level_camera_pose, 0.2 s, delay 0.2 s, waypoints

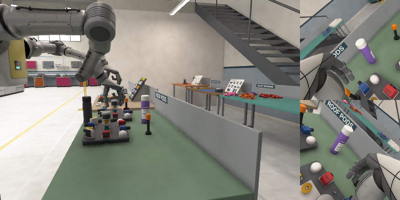R -203 174 1040, 0 100 0, 84 0 53, 56, tips 13 15 134, 26 87 135, 7 87 136, -11 43 71. L -271 90 1390, 0 100 0, -100 0 5, 45, tips 14 -20 134, 26 -81 136, 7 -82 136, -11 -43 71. Base. Camera 349, 0 15 99, 100 1 0
R449543510500600500584500553056t500500500i500500500m500500500r500500500 L432523597500600500400500505045t500500500i500500500m500500500r500500500 B500500500

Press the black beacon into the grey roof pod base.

R474546510499600501585500552055 L433523597500600500400500506045t500502500i500499500m500500499r500499499
